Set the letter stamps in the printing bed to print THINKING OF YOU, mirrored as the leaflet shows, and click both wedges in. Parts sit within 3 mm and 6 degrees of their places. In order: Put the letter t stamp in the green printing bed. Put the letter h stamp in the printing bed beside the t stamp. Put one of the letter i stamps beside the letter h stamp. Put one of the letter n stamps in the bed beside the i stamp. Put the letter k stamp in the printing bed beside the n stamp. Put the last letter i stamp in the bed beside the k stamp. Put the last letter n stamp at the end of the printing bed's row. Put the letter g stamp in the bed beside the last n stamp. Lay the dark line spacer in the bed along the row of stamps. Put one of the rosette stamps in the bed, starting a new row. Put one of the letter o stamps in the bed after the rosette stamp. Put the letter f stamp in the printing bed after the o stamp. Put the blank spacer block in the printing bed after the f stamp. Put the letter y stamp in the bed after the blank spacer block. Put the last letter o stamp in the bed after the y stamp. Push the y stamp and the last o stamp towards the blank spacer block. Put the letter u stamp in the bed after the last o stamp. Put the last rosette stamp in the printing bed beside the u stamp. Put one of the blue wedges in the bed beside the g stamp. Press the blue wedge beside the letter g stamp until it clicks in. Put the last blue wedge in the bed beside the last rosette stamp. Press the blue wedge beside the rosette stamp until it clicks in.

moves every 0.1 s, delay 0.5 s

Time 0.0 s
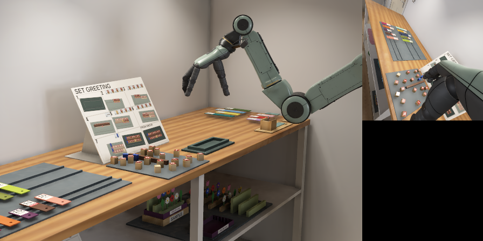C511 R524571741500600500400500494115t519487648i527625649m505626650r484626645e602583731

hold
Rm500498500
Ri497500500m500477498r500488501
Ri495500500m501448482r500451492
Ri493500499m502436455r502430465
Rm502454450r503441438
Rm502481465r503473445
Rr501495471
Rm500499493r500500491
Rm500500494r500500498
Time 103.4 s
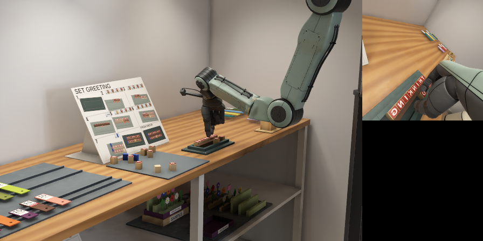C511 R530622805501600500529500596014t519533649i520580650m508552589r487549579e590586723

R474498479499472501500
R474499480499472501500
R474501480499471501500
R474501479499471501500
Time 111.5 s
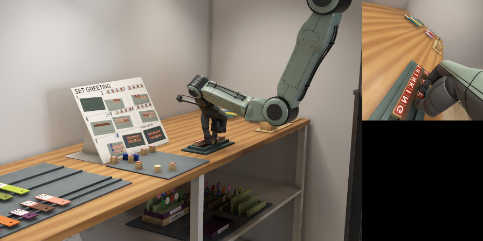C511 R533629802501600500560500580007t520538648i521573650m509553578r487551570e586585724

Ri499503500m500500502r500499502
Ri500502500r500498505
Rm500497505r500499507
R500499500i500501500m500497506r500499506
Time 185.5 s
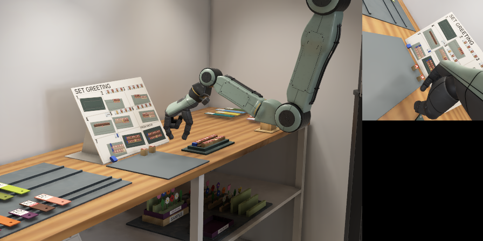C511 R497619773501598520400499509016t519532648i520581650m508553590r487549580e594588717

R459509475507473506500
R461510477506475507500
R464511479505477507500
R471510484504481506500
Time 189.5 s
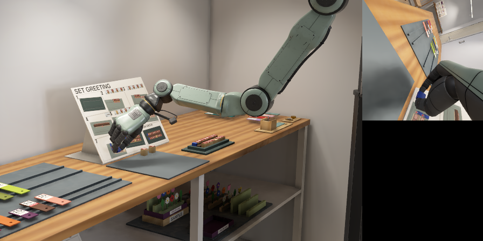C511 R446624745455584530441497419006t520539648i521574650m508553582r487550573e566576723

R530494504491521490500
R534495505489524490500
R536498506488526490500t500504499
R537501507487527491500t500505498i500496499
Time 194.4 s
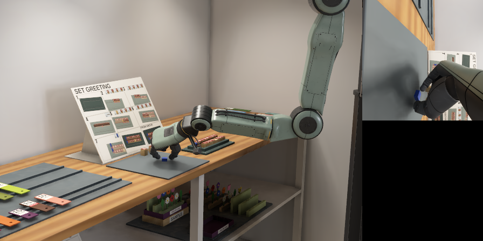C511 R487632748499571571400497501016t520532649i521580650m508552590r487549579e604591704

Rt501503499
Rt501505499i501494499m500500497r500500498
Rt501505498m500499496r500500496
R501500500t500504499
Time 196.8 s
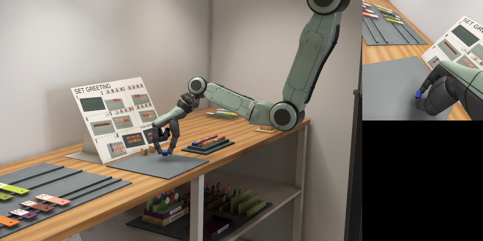C511 R487627751500599483400501507005t519538649i521573650m508553580r487551571e590587719

R500502502491501500500
R500501500
Ri500495499r500500499
Rt501504499i500497499m500500501r500499500
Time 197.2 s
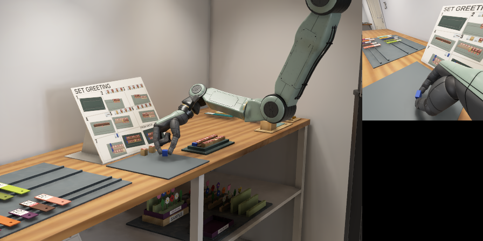C511 R487628752497581442400503509005t519538649i521573650m508553578r487551570e584582730

R500500500500500500500m500500502r500499502
R500505501498500500500m500500503
R500511501496500500500r500500502
R500511501497500500500
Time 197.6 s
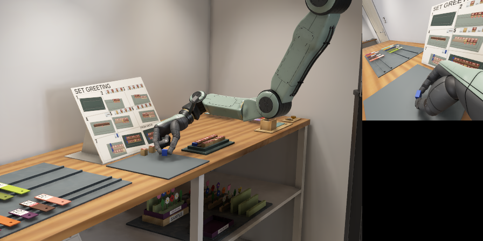C511 R487628753495571429401503510005t519538649i521573650m508553578r487551570e582580735

R500507500t501503499m500500501
R500503500t500501500i500498500
R500502499t500499500i500501500m500500499
R500501500m500500499
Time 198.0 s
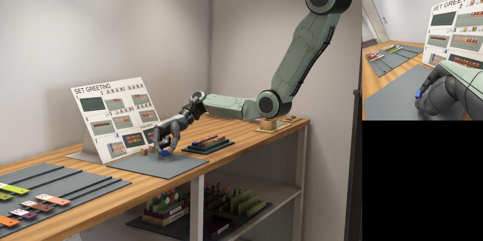C511 R487629753495570429401503510006t519539649i521574650m508553580r487550571e582580735

Rt500499500i500501500
Rt500499500i500501500
Rt500498500i499503500
Rt500496500i499504500
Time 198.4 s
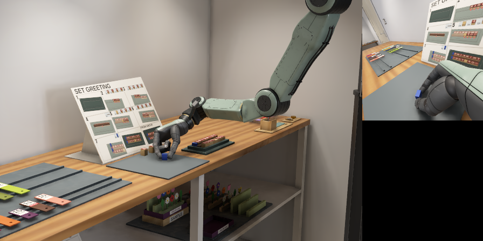C511 R487632753495568427401504510006t519538649i521574650m508553581r487550572e581579737

Rm500500503r500499502
Rm500501504r500499505
Ri500501500m500501504r500499506
Rm500501504
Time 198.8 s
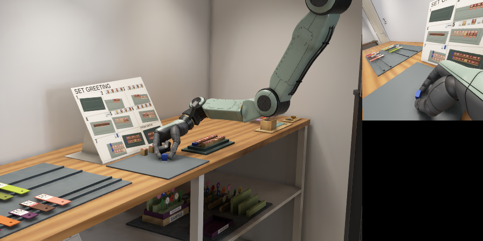C511 R487633753495568427401504510008t519537649i521575650m508553580r487550572e581579737

R500496500r500499503
R500490500m499500502
R500483500m499500502
R500480500
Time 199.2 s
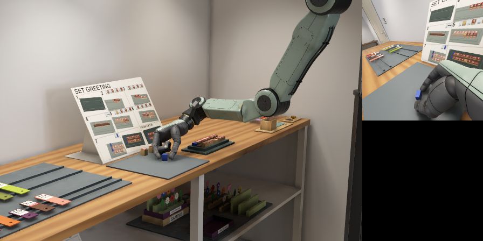C511 R487633753495568427401504510014t519533649i520579650m508553583r487549574e581579737

R501485499504500500500m500499502
R501493497510500500500
R501496495517499499500
R501496494522499499500m500500501
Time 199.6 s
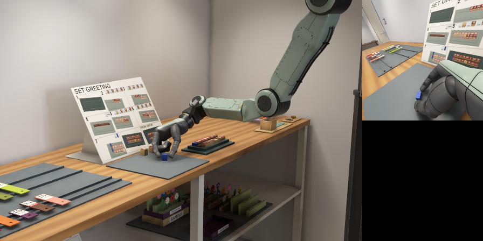C511 R487631753495568427401504510015t519533649i520580650m508554587r487548579e581579736

R502497493526499499500
R502497492528499499500
R502497492527500499500
R502499492526500499500
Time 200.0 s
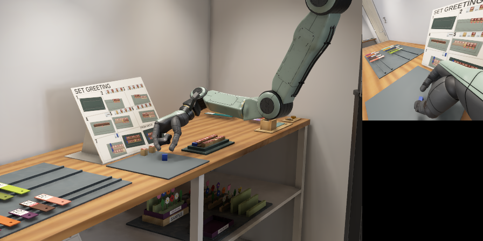C511 R487625753495574432401503510014t519533649i521580650m508553589r487548580e584581733

R501500494522499499500
R501500496516499500500
R500500498508499500500
R500500499503500500500
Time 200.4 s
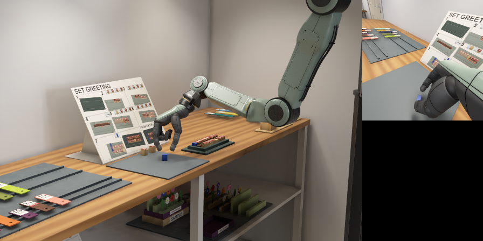C511 R488624751498594465401502510014t519533649i521580650m508553590r487548580e589586723

hold
hold
R497503499499498500500
R494507499500496500500
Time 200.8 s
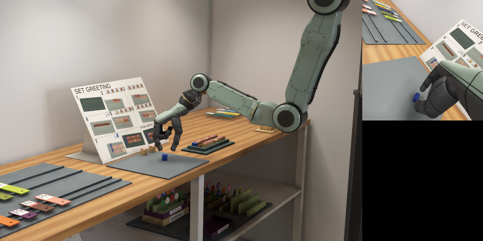C511 R489624750499600498401500510014t519533649i521580650m508553590r487548580e593588715

R495510500
R498512500
R500511500
R501508500t501502500i500498500
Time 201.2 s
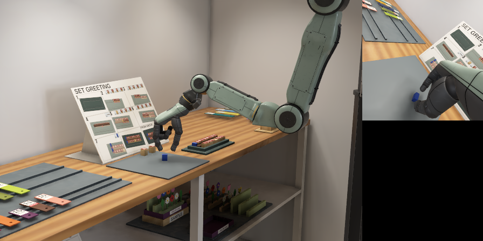C511 R489624750500600500401500510014t519533649i521580650m508553590r487548580e594588714

Rt500505500i500495500
Ri500495500
Rt500505500i500494500
Rt500502499i500497499
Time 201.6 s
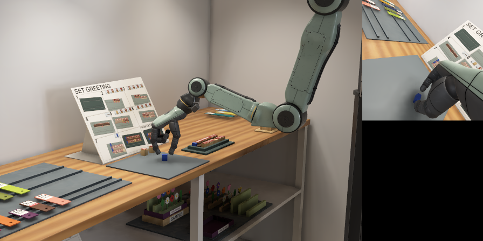C511 R487628750500600500400500507014t519533649i521580650m508553590r487548580e593588715

R500500499t501506498i501493498m500500497r500501497
R500499499m500500496r500500496
R500494500i501495499
R500488500m500500496r500500497
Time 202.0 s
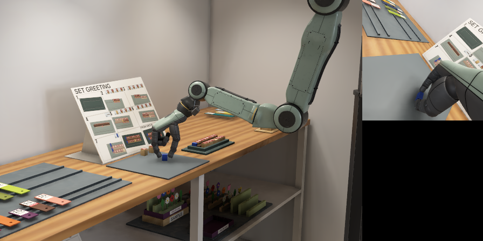C511 R487630750500600500400500507008t519537649i521576650m508553590r487548580e593588714

R500481500m500500496r500500497
R501477502m500500496r500500497
R508482509499504499500m500500496r500500497
R517488519499508499500
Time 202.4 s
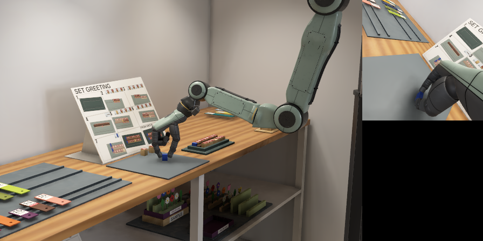C511 R487630750500600500400500507005t519539648i521573650m508553587r487549577e593588714

R528490530500513500500m500500497r500501498
R537491539500516500500
R541495543500518500500
R542500545500519499500m500500499r499502499
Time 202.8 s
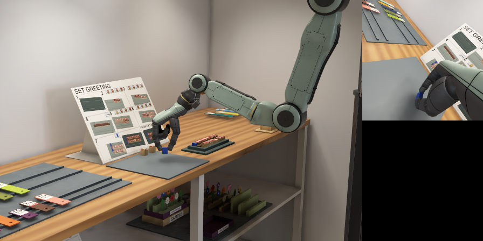C511 R487622750499600501400499507005t519539648i521573650m508553582r487548573e592588715

R541505544501519499500
R538509542501518499500
R531511533500515499500
R522510524501510499500
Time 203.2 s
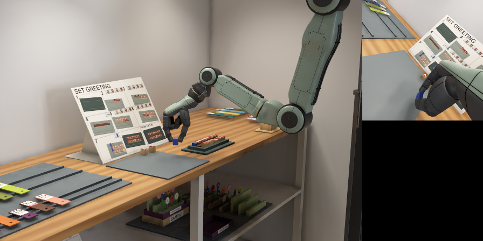C511 R499617762499600500403499525005t520539648i521573650m508553579r487549571e598589715

R511506513501505499500
hold
R500500500
hold
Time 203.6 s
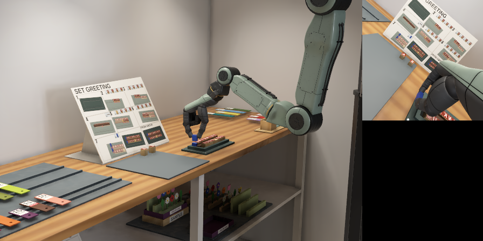C511 R518619781499600499414499551005t520539648i521573650m508553578r486551570e605590713

hold
R499502501500502498500
R499504502499503497500
R499507502498502497500
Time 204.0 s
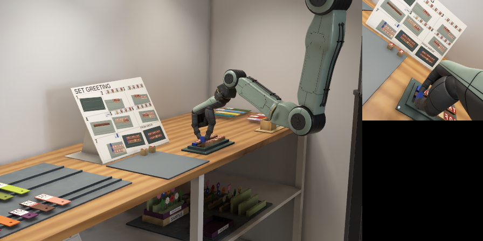C511 R524622787500600499419500559005t520539648i521573650m508553578r486551570e606590713

R499509501498500497500
R499508500499500498500
R499506500
R499503501
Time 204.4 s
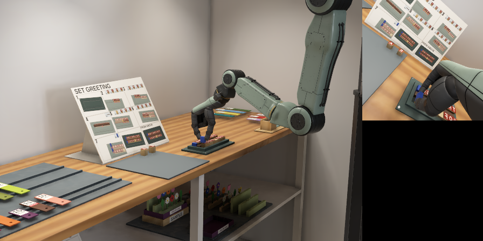C511 R524622788502600499421502561005t520539648i521573650m508553578r486551570e606590713

R498501502
R499501500502500503500
R502502498504500506500
R504502498504500507500
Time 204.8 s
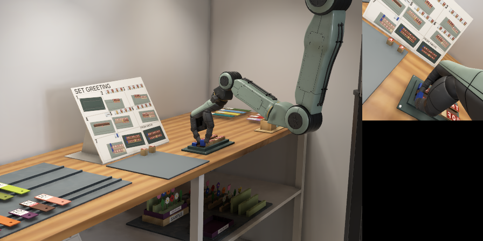C511 R524626788505600497421506561005t520539648i521573650m508553578r486551570e604590715

R503501498503500505500t500504500i500496499
R502502499t500501500i500499500
R501502499501500501500t500500499i500501500
Rt500499500
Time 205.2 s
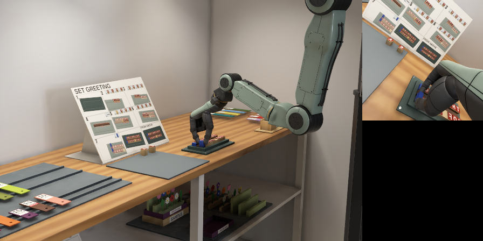C511 R523627788502600499421502562005t520539648i521573650m508553578r486551570e605590714

Rt500499500i500501500
Rt500499500i500501500
Rt501498500i500502500
hold
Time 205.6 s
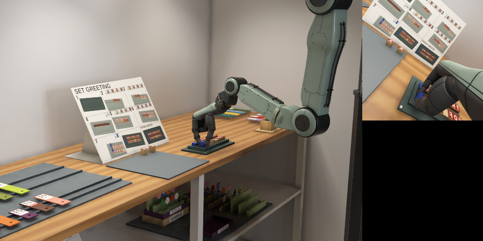C511 R524627788496600503421495561006t519538649i521574650m508553578r486551570e609591710

Rt500499500i499502500m500500502r500499503
Rr500498506
Rm500500502
R500499501499500500500t500499500m500500502
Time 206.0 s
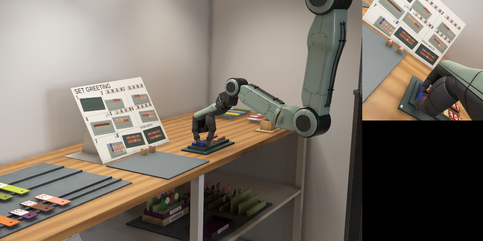C511 R524627788496600503421495561008t519537648i521576650m508553578r486551570e610591709

R499495501498500498500i500501500m500500503
R500491500497500496500
R507493495m500501504r501500502
R513496491m500501504r501499503
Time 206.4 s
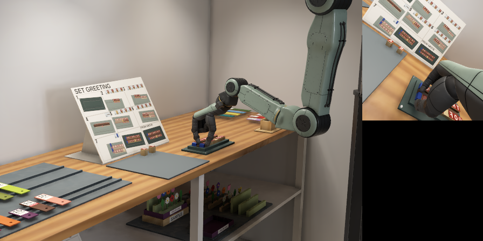C511 R524627788496600503421495561010t520536648i521577650m508553579r486549574e610591709

R510501492500500499500m500500503r500499503
R504504497m500500503
R501506500r500500501
R500507500m500500502
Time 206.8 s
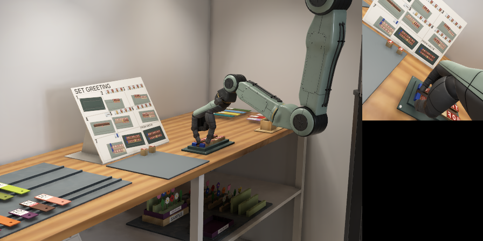C511 R524625788499600500421499562012t520535648i521578650m508553582r486549576e608591711

R501507499m500500502r500500501
R503509498m500499502
R503509498
hold
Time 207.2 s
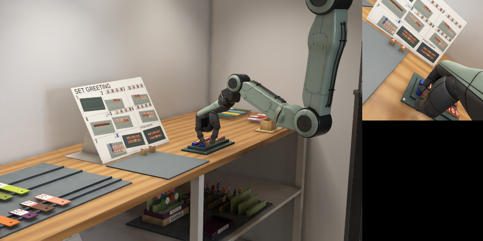C511 R528625785500600500421500562012t520535648i521578650m508553587r486548579e610591709

R500503500i499500500
R499498500
R499495500
R499493500
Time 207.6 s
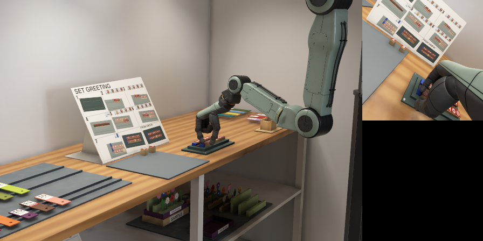C511 R528626785499600501421498561012t520535648i521578650m508553589r486548580e611591708

R500495500
hold
hold
hold
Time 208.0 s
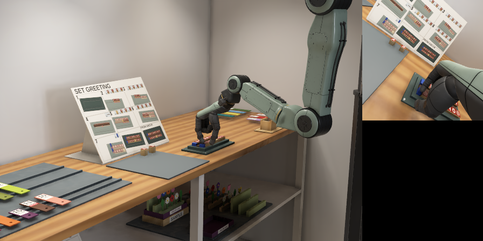C511 R528626785500600500421499562011t520535648i520578650m508552589r486548580e611591708

R504493503500506500500t500495501i500504500
R509486506500512500500t500492501i499507500
R513481508500519500500t500489500i499510500
R516477511500524500500t500489500i499511500
R518476512500527500500t500489500i500510500
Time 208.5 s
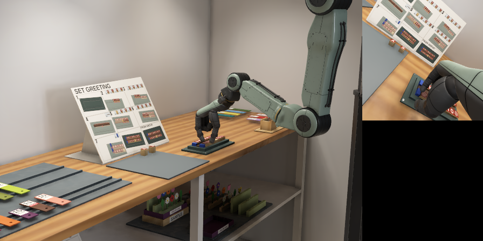C511 R528624785500600500421500562011t520535648i520578650m508552589r486548580e610591709

R518477513500529499500i500507500
R518481513500528499500
R518485512500526499500
R514489509500521499500
